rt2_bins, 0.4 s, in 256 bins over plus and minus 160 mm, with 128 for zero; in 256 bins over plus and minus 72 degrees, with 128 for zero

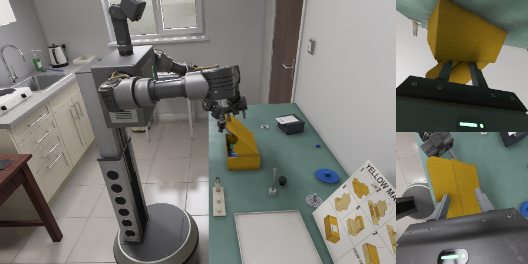R 530 25 240, 16 42 -89, 98 0 18, 60. L 533 137 92, 44 -88 -17, 90 44 0, 40. Base. Camera 429 -1123 829, -7 86 -50, 100 5 -7

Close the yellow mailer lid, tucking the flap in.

0 114 128 104 128 128 128 115 128 128 128 128 128 128 162 128 128 128
